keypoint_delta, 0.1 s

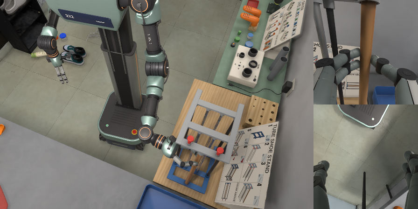R -550 1150 846, 1 100 0, 26 0 -97, 126, tips 0 -75 146, 12 74 147, -12 74 147. L 158 976 271, 88 0 -47, -47 -11 -88, 13, tips 0 15 145, 12 -15 146, -12 -16 146. Base. Camera 1334, 0 88 48, 100 0 0

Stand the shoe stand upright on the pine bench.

R500500500500500500500500500t500500500i500500500m500500500 L514481532506496511493497488t500471483i500524490m500522490 B500500500
